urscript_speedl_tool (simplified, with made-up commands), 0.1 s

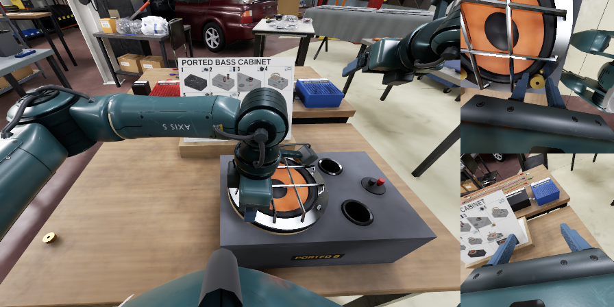R 328 159 454, 9 56 82, 99 2 -13, 90. L 40 338 207, -1 100 0, -8 -1 -100, 34. Base. Head -2 43. Camera 536, 0 68 74, 100 0 0

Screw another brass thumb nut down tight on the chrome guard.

right: speedl(in_tool([0.000, 0.000, 0.000, 0.00, 0.00, 0.00]), a=5)
right: rq_move(46)
left: speedl(in_tool([0.000, 0.000, 0.000, -0.03, 0.01, -2.07]), a=5)
left: rq_move(175)
set_base([0.000, 0.000, 0.00])
set_head([0.00, 0.00])
